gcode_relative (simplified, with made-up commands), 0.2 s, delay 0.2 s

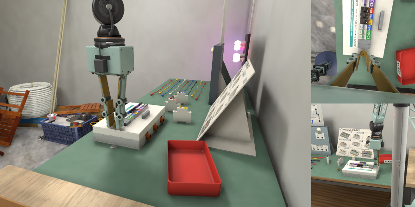R 602 436 942, 0 0 -100, 100 -5 0, 23. Base. Camera 937 -92 1202, -32 89 -31, 94 34 0

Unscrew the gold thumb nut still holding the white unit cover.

G91 G1 X0.0 Y0.0 Z0.0 A0.0 B0.0 C7.2 S14.6
